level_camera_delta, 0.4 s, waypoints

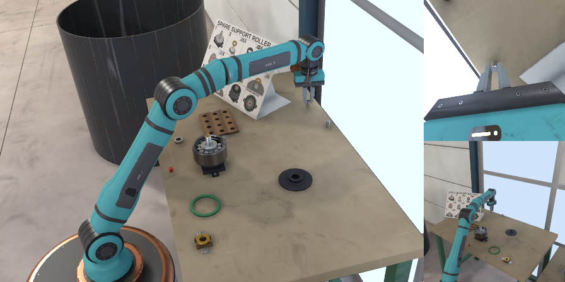R 284 1018 1635, 0 100 0, -100 0 -1, 14. Base. Camera 1063, -6 59 81, 100 10 0

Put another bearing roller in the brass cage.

R484430397500505500486 B500500500
